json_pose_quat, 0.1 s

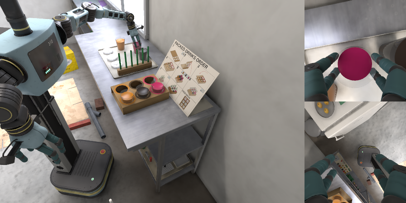R 308 -412 1188, 0 0 -100, -100 -9 0, 84, tips 18 -50 132, 19 50 131, -19 50 131, -19 -50 131. L 355 738 982, 22 10 -97, 40 -92 0, 65, tips 18 40 131, 19 -41 131, -19 -41 131, -19 39 131. Base. Camera 673 -648 1698, -9 71 -70, 99 14 1
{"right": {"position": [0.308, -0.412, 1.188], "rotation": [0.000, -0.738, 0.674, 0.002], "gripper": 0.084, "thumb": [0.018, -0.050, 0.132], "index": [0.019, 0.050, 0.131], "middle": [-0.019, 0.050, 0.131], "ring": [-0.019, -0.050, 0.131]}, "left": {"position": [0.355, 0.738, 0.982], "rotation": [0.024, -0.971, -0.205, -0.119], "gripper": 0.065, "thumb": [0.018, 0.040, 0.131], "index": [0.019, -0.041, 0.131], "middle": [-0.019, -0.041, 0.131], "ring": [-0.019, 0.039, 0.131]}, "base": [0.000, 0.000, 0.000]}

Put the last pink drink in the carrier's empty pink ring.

{"right": {"position": [0.308, -0.412, 1.189], "middle": [-0.019, 0.050, 0.132]}, "left": {"position": [0.355, 0.738, 0.990], "gripper": 0.049, "thumb": [0.018, 0.034, 0.131], "index": [0.019, -0.028, 0.130], "middle": [-0.019, -0.029, 0.130], "ring": [-0.019, 0.027, 0.130]}}
